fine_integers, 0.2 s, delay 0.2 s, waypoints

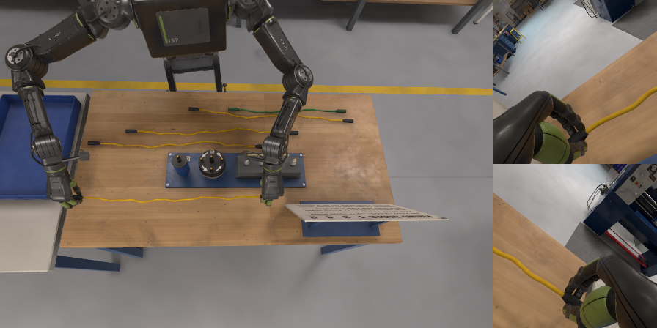R 531 -469 79, 0 0 -100, 99 -16 0, 11, tips 15 33 125, 24 59 125, 6 59 125, -10 43 56, -22 42 51. L 640 190 74, 1 -1 -100, -99 14 -2, 11, tips 15 -32 125, 23 -57 126, 6 -58 126, -10 -41 57, -21 -40 52. Base. Camera 900 13 1111, -35 12 -93, 19 98 6
53112,-46898,7907,-23906,-20367,-74,1080,1505,3320,12463,2394,5881,12511,618,5920,12483,-1022,4284,5613,-2196,4183,5103,64007,19049,7418,-20637,23644,-295,1064,1509,-3167,12470,2345,-5708,12557,609,-5755,12589,-958,-4065,5707,-2143,-4009,5236,0,0,0

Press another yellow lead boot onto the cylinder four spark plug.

51147,-46585,11581,-22390,-20016,-1073,0,1547,5132,11861,2247,5098,12246,559,4951,12020,-962,4148,5665,-2141,4140,5125,61439,19506,11266,-21619,24709,-2522,20,1661,-5059,11841,2188,-4860,12253,555,-4756,12158,-969,-4087,5675,-2130,-4079,5158,62,-34,-2
